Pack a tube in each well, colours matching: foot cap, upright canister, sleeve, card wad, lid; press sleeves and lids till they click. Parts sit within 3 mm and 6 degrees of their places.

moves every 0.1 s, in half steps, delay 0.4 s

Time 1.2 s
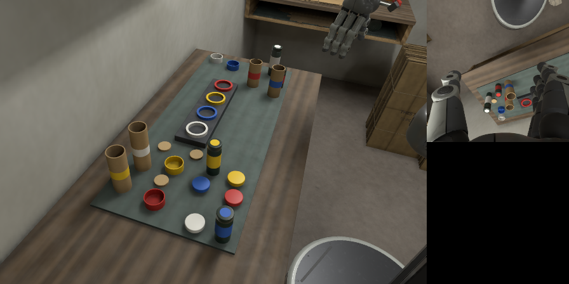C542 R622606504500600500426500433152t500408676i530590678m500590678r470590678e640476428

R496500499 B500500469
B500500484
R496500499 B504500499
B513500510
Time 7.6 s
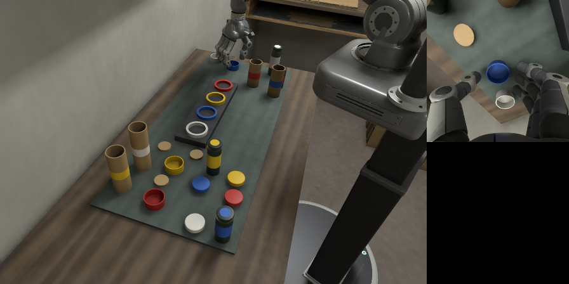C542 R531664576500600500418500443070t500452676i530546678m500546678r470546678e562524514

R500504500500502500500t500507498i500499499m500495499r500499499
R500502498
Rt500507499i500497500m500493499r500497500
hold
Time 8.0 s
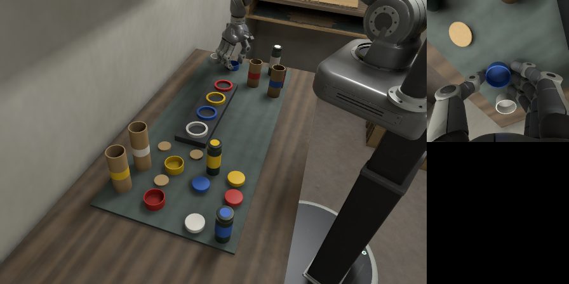C542 R531668576500600500418500443053t500461676i530535678m500538678r470535678e561528515

Rm500492499
Ri500499500r500499500
R500498500
R500482500
R499466496
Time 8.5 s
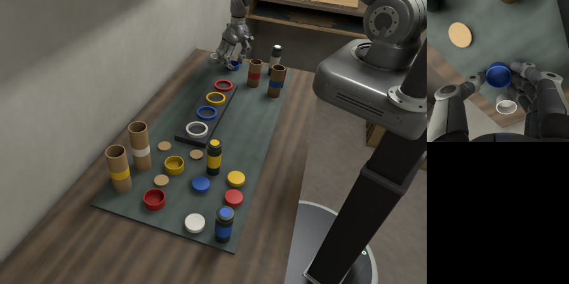C542 R531668576500600500417500444052t500463675i530532677m500538678r470532677e561527515

R491456470
R482456438t500507499i500499500m500490498r500499500
R474464415
R472476402
R471484396
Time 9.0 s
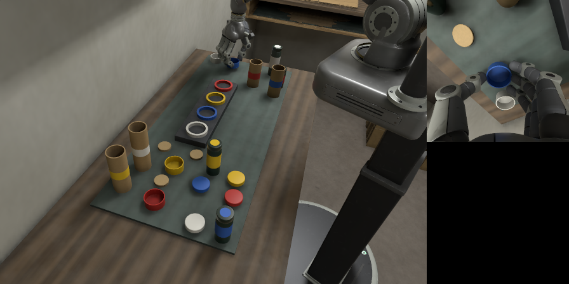C542 R530663575500600500417500444052t500464675i530532677m500539678r470532677e562525514

R471486396e479462442
R469488396e479466442
R471492396498498502500e479470442
R471494396e481474444
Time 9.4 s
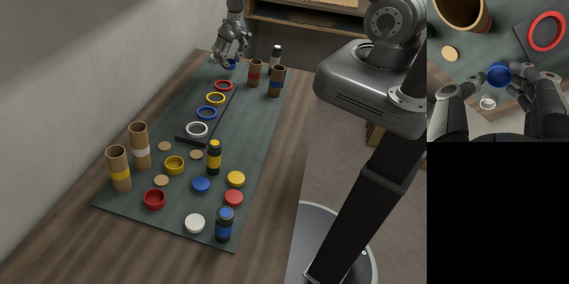C542 R525656556500600500417500444052t500464676i530531677m500539678r470531677e559512503

R471496396
R469498396
R469498396
R471498396
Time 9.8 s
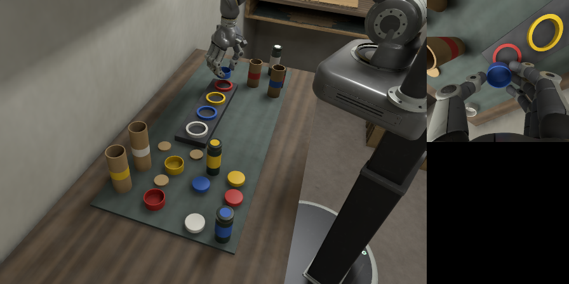C542 R519654535499600500418499443052t500464676i530531677m500539678r470531677e555504490

R472498396498500500500
R471500396
R470502400
R474508411
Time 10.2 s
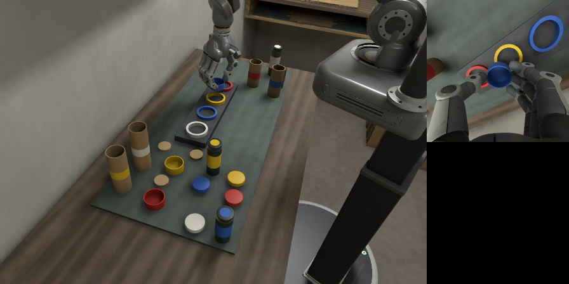C542 R511653509499600500418499443052t500464676i530531677m500539678r470531677e551500477

R479514428
R488518460498500502500
R496520489
R502514502
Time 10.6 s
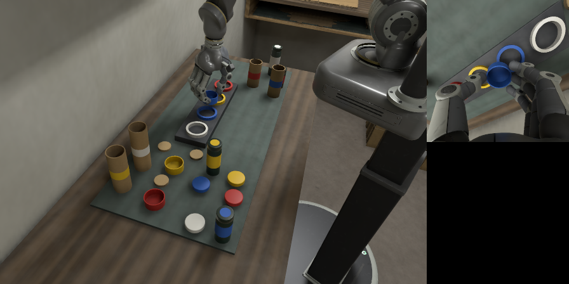C542 R504654486499600499418499443052t500464676i530531677m500539678r470531677e547498464

hold
hold
R502498500
R504500503
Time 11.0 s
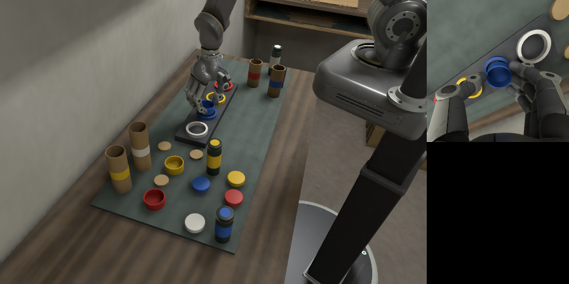C542 R502658479499600499417498444052t500464676i530531677m500539678r470531677e543500459

R502502500
R502506500502500500500
R500510500
R500512500
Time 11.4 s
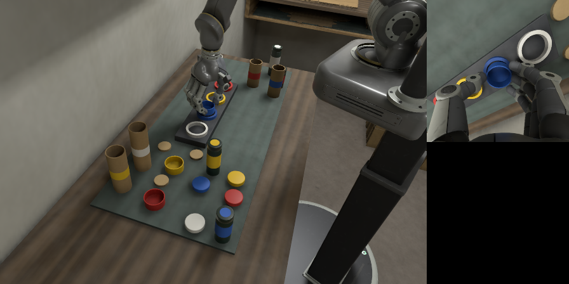C542 R503658479498600498418498444052t500464676i530531677m500539678r470531677e543500460

R500512500
R502512500
hold
R500502500
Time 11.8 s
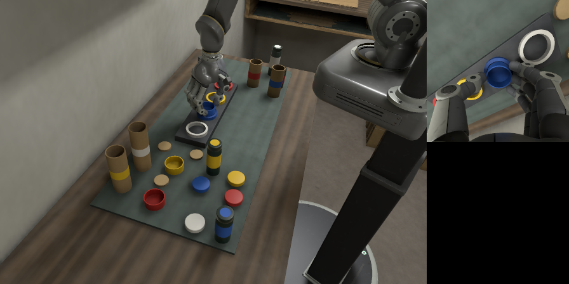C542 R503659479498600499417498444052t500464676i530531677m500539678r470531677e543501460

Re497502493
hold
hold
R500500500t500505499m500492499
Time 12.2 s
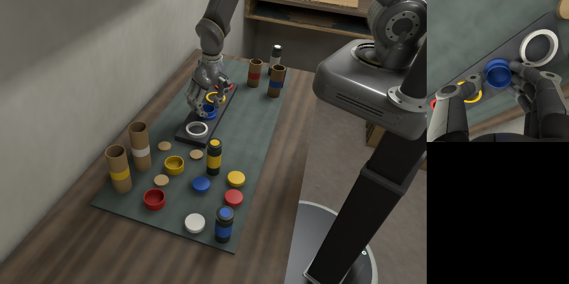C542 R503661479498600499418498443052t500464676i530531677m500539678r470531677e541503461

R500502500t500502500m500497500
Rt500499500i500501500m500501500r500501500
R500498500t500498500i500503500m500502500r500503500
R500490500t500496500i500504500m500503500r500504500
R500480500t500495500i500505500m500504500r500505500
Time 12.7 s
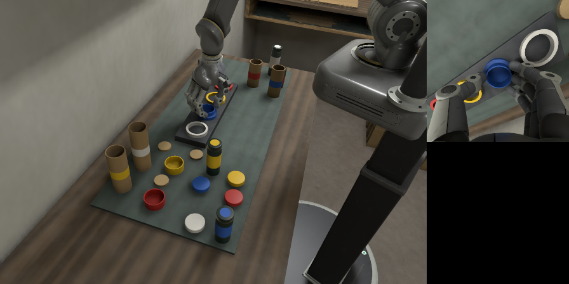C542 R503661479498600499418498444052t500464676i530531677m500539678r470531677e541503460

R500478500t500489500i500513500m500510499r500513500
R501480496m500506499
R498480477500498500500i500509500m500502499r500509500
R493480456m500499500
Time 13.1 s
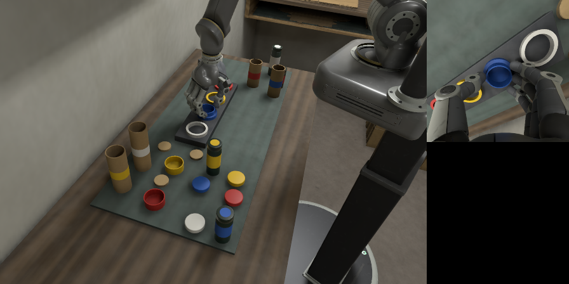C542 R503661479498600499418498444056t500462676i530533677m500541679r470533677e541502460

R488482435500498498500t500498500
R483484420500496498500
R480490410
R477494403500496500500i500501501r500501501
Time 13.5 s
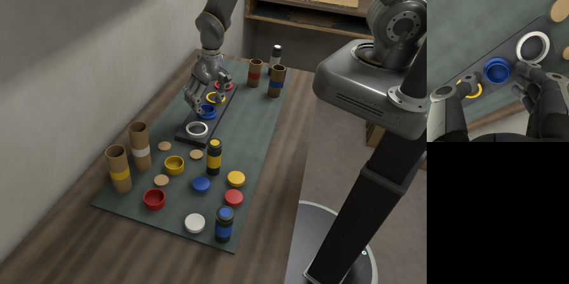C542 R502656477498600499418498443072t500453676i530545677m500548678r470545677e544499457

R474498398500496500500
R472500396e496510426
R472502396500498500500
R471504396500496500500
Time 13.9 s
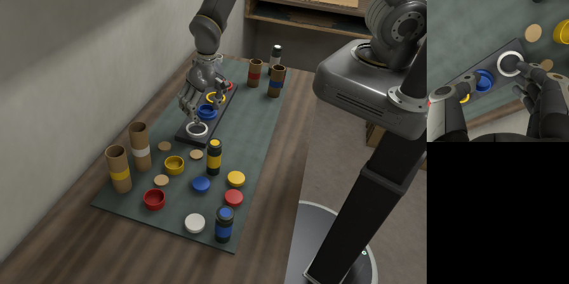C542 R499653460499600499419499441073t500451676i530546677m500547678r470546677e544497445

R468504397
R464506399
R460508400
R457510402500502500500
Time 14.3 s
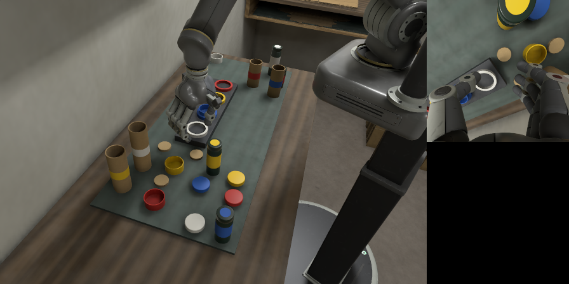C542 R493653437499600500420499439073t500451676i530547678m500547678r470547678e544498429

R455510405e494542440
R454510409500502500500e493544444
R455512418500504500500e489546454
R457514426498504502500e488546462
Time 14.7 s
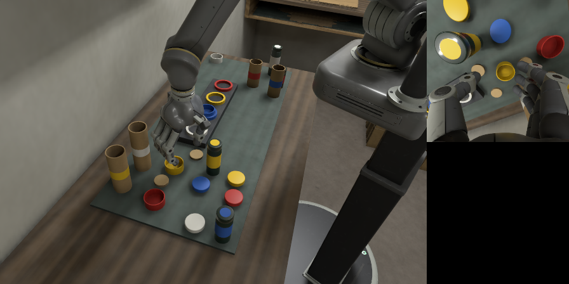C542 R485654414499600500421500439073t500451676i530547678m500547678r470547678e543504415

R463518439498504502500
R471518453500504502500
R484520475
R495520491498502502500
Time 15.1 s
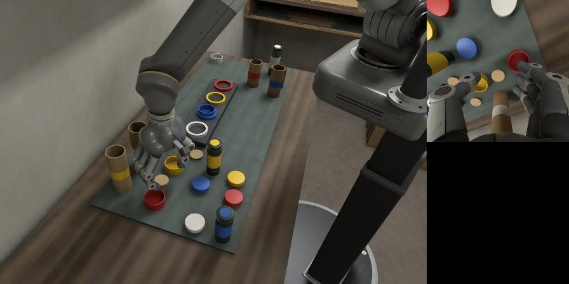C542 R475656393500600501419501441073t500451676i530547678m500547678r470547678e541514403

R502512500
R502504502500500500500
hold
hold
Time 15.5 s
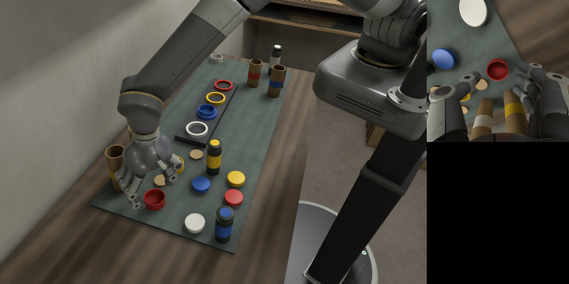C542 R468661383500600501418500443073t500451676i530547678m500547678r470547678e538523397

hold
R500498502
R500498502
R500498502
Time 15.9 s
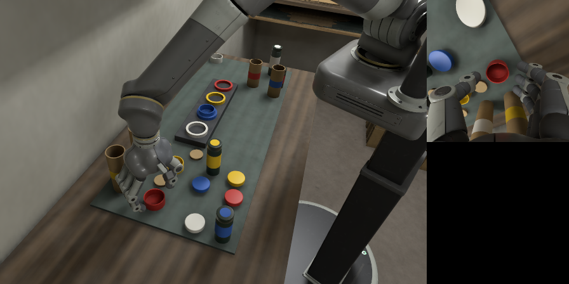C542 R469663383500600500418500443073t500451676i530547678m500547678r470547678e538524397

R500498502
hold
hold
R502516500t500504500i500496500m500496500r500496500
R504530501t500512500i500488500m500488500r500488500
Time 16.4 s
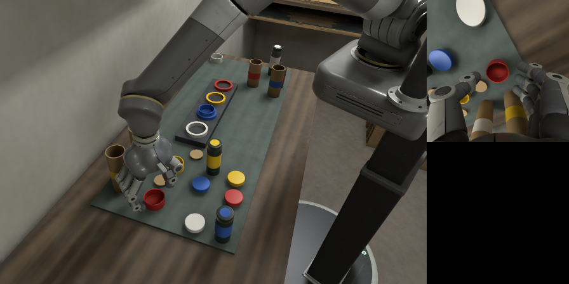C542 R468662383500600500418500443073t500451676i530547678m500547678r470547678e538524397

R504528501t500512500i500488500m500488500r500488500
R500516500t500511500i500489500m500489500r500489500
R500508502t500503499i500498499m500498499r500498499
Rt500505499i500499499m500498499r500499499
Rt500507498i500499499m500496499r500499499
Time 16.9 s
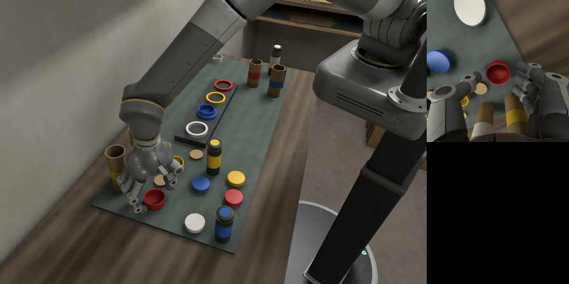C542 R469666383500600500418500443066t500454676i530543678m500544678r470543678e537526397

hold
Rt500507499i500497500m500495500r500497500
R500502500m500494500
hold
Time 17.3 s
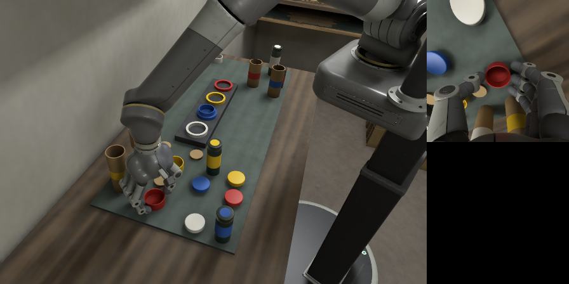C542 R469668383500600500418500443053t500461676i530535678m500538678r470535678e536528397

Rt500507499m500493499
R500500500
R500486500500504500500
R504470503500510500500t500507499i500499500m500492499r500499500
R517454519500514500500
R530444537500516500500
R542442555500520500500
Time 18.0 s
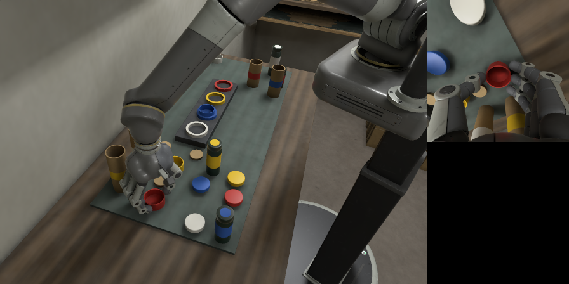C542 R469667383500600500417500444052t500463675i530532678m500538678r470532678e536528397

R548442569500524500500
R548444579500524500500
R545450586500524498500e533440532
R537458593500526498500
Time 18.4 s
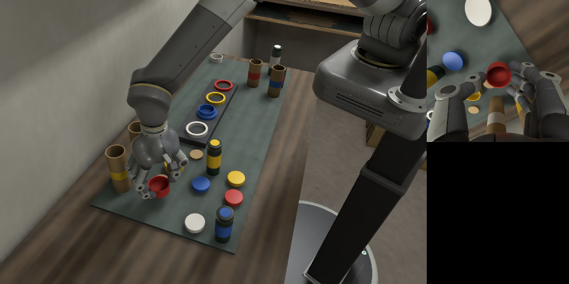C542 R473657389499600500411499453052t500463675i530531677m500539678r470531677e540518399

R533466597500526498500
R530474600500526498500
R528482604500526498500i500499500m500490498r500499500
R528492604502526498500
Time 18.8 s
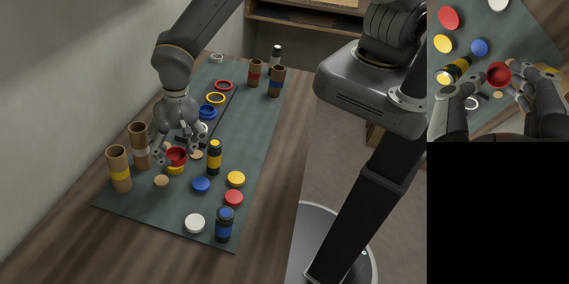C542 R484645407499600500404499471052t500463675i530531677m500539678r470531677e548503406

R527498606502526500500
R527500606500524500500e497492542
R529502606500524500500
R529508604502524498500
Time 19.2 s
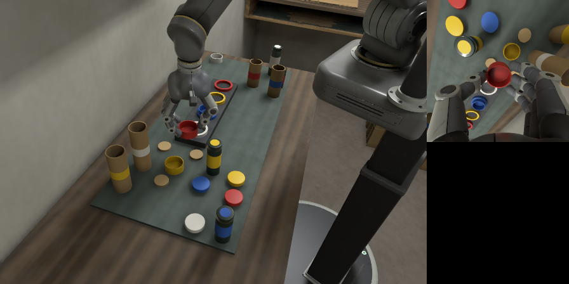C542 R490640429499600500400499491052t500463675i530531677m500539678r470531677e552494417

R528510604502524498500
R528512604500524500500
R529514604500524500500
R531514604500526500500
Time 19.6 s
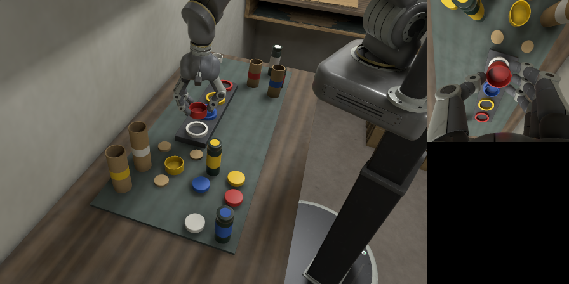C542 R497640453499600500401499510052t500463675i530530677m500539678r470530677e551492427

R530514602502526500500e485512552
R530516600502526500500e485516552
R532518601502526500500e487520557
R532520603500526502500e488522561
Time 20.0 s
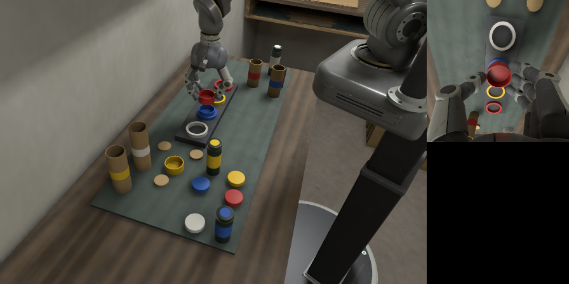C542 R503643476500600500404499529052t500463675i530530677m500539678r470530677e548493439

R532520601500524502500e488524561
R531520596502524500500
R530522588502524500500
R524522573502522500500
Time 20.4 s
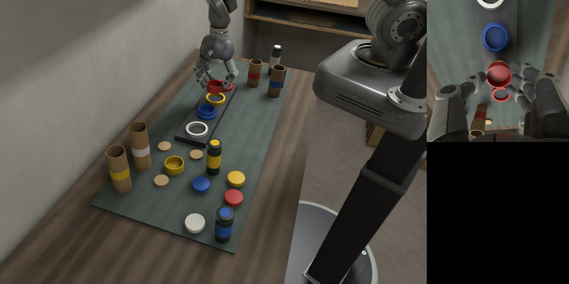C542 R510647499499600501412499548052t500463675i530530677m500539678r470530677e545497452

R519522558502518500500
R511522532500514500500
R503520509500512502500
R500512498
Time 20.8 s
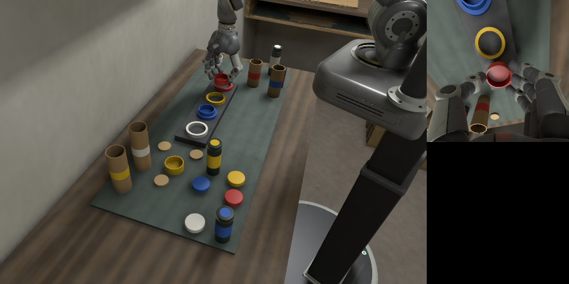C542 R517652520499600501423499563052t500463675i530530677m500539678r470530677e543503465

R500504498502502500500
hold
hold
hold
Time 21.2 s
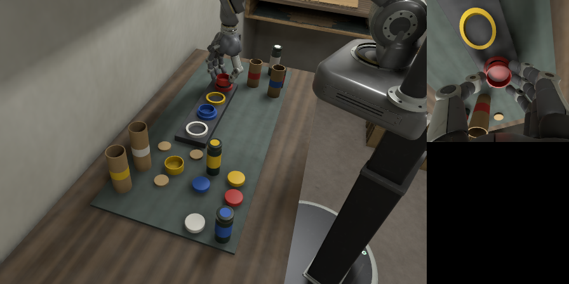C542 R518657526499600501430499571052t500463675i530530677m500539678r470530677e541507471

hold
R502500498
hold
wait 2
R500504500
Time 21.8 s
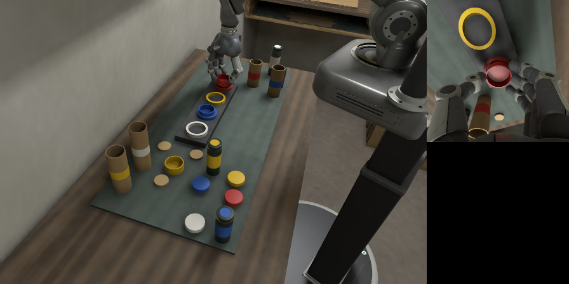C542 R519657525499600502430498571052t500463675i530530677m500539678r470530677e541508471

R502508500
R502512500
R500512498
R500512498
R500512500
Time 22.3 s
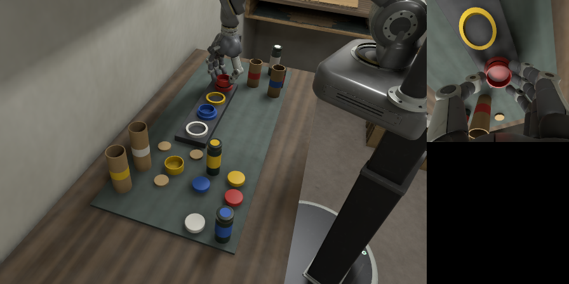C542 R519658525499600502430498571052t500463675i530530677m500539678r470530677e541508471

hold
hold
R500500500
hold
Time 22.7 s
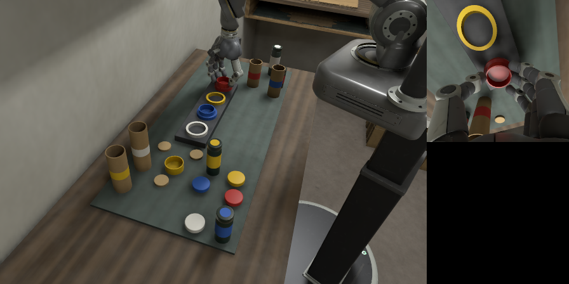C542 R519660525499600502430498571052t500463675i530530677m500539678r470530677e540509472

Rt500505500m500492499
R500502500t500502500m500497500
Rt500499500i500501500m500501500r500501500
R500502500t500498500i500503500m500502500r500503500
R500500500t500496500i500504500m500503500r500504500
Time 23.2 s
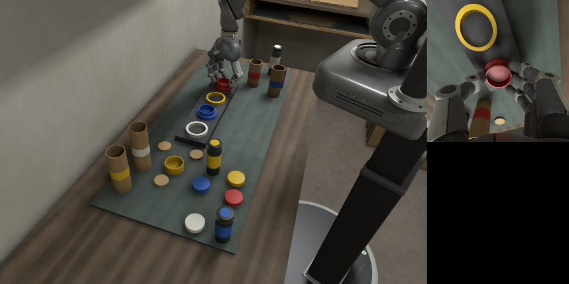C542 R519661525499600502430498571052t500463675i530530677m500539678r470530677e540510473

R502490500t500495500i500505500m500504500r500505500
R502480500t500489500i500514501m500510500r500514501
R500478500t500491500m500507499
R499480504t500493500i500510500m500503499r500510500
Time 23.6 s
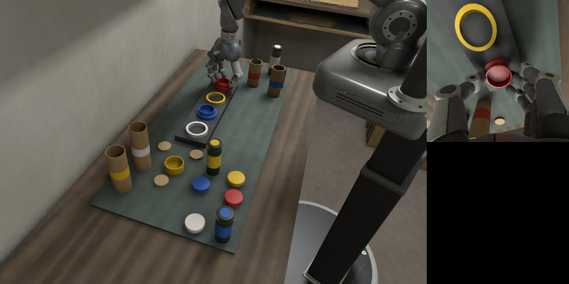C542 R519662525499600502430498571055t500462676i530531677m500541679r470531677e540510473

R498480524498500500500
R496478546m500499500
R495482568i500501500r500501500e498518524
R493488582
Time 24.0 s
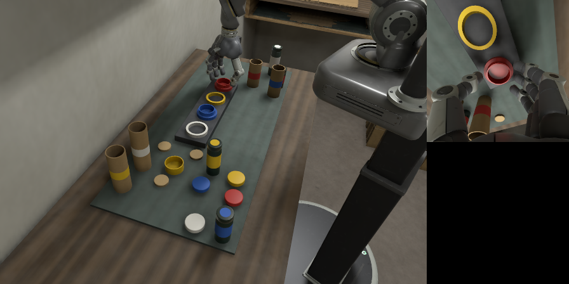C542 R519658525499600502430498571071t500454676i530543678m500548679r470543678e541508472

R491494592
R491498602500498500500
R489504606
R487508605500500500500
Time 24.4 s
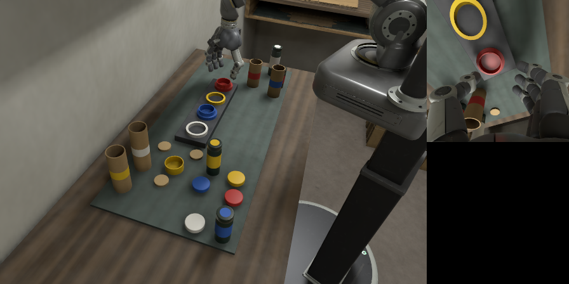C542 R518654535499600501430498571073t500451676i530547678m500548678r470547678e541509475

R487510603
R487512601
R488516595
R490518587
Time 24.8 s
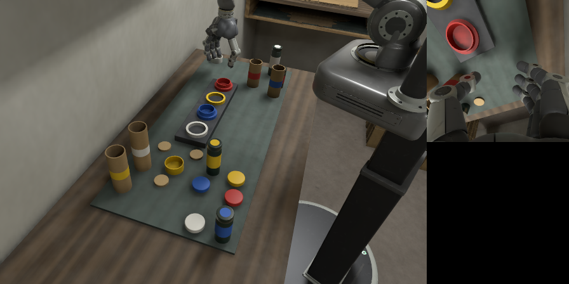C542 R516653557499600500429499571073t500451676i530547678m500548678r470547678e541518487

R492518574502500500500
R493520556
R495522530
R498522510
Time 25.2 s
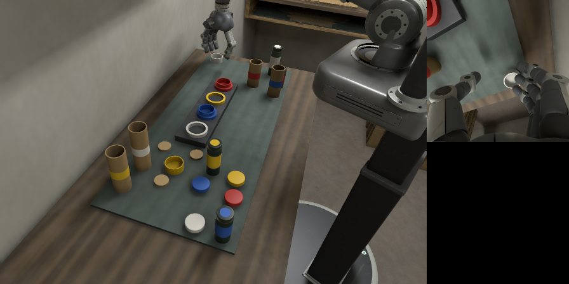C542 R513656579500600500430500571073t500451676i530547678m500548678r470547678e543534501

R498512500
hold
R500500500
hold
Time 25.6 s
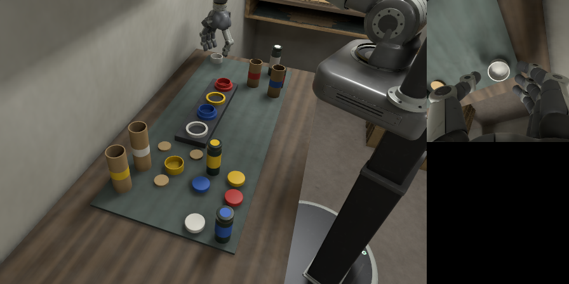C542 R512661591501600500430501571073t500451676i530547678m500548678r470547678e547548510

R500502500t500504500i500496500m500496500r500496500
R500514500t500512500i500488500m500488500r500488500
R500526498t500512500i500488500m500488500r500488500
R500528498t500511500i500489500m500489500r500489500
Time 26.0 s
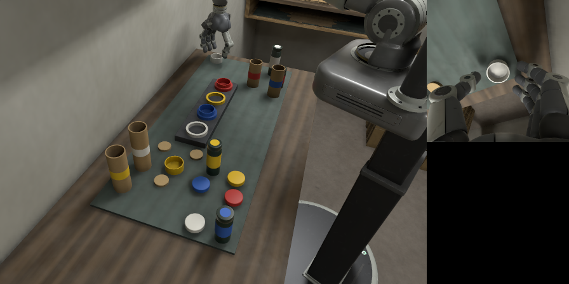C542 R512662591500600500430500571073t500451676i530547678m500548678r470547678e547549510

R500520500t500503500i500499500m500499500r500499500
Rt500504499i500499500m500498500r500499500
R502506500t500505499
Rt500507498i500497499m500494499r500497499
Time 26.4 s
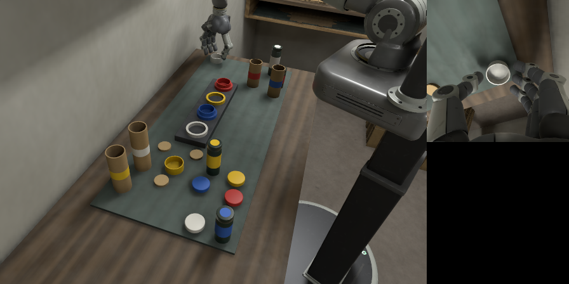C542 R512665591500600500430500571057t500459676i530538678m500539678r470538678e547551511

Rt500508499i500496499m500493499r500496499
hold
hold
R500484502e493494493
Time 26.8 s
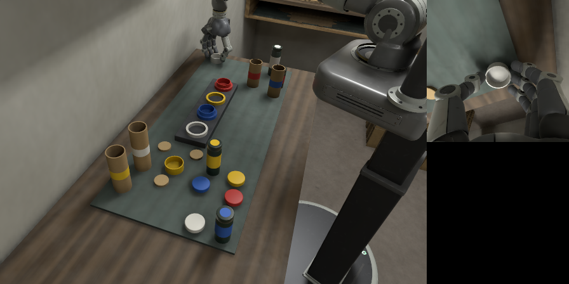C542 R512668591500600500430500571053t500462676i530535678m500538678r470535678e547552511

R499464496e490476488
R495454467t500507499i500499500m500491499r500499500
R490454436
R486464411
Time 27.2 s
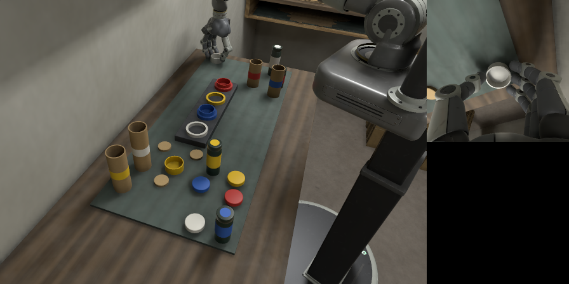C542 R512668591500600500430500571052t500463676i530532677m500538678r470532677e547552511

R484474398i500499500m500489498r500499500
R485482394
R487484393
R487486393
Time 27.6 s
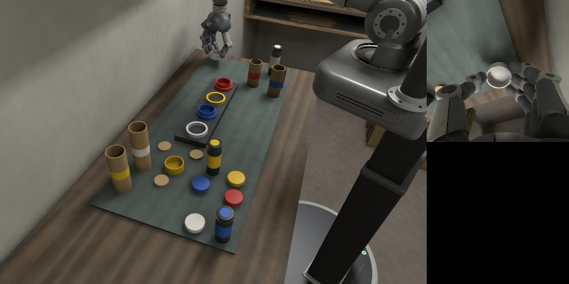C542 R511659584499600501430499571052t500464676i530531677m500539679r470531677e543541504

R485486394e487454429
R483488392e488458427
R485488392e493460430
R485488392e497464431
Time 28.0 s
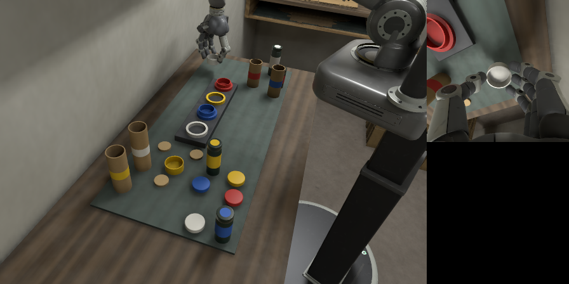C542 R508654561499600501430499571052t500464676i530530677m500539679r470530677e539525488

R487492393e499468431
R487494393e501470431
R487494393e503472432
R487496393e505476432
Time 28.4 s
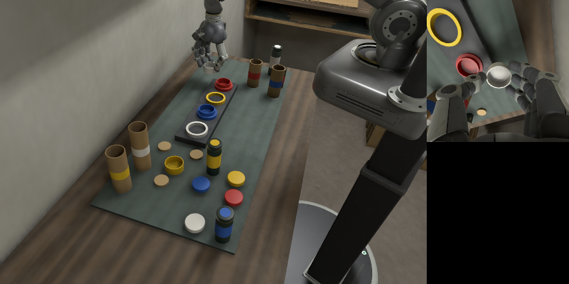C542 R504652537499600501430499571052t500464676i530530677m500539679r470530677e537514472

R489498393e507480432
R489496393500500500500e509482433
R487496393e511484433
R487498393e511488433
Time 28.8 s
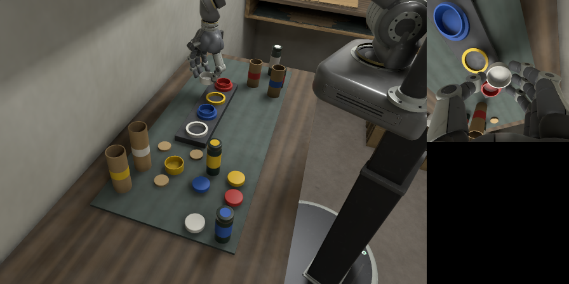C542 R501650513500600501430499571052t500464676i530530677m500539679r470530677e537507457

R489502393498500500500e511492433
R487506393
R489512393
R491522405
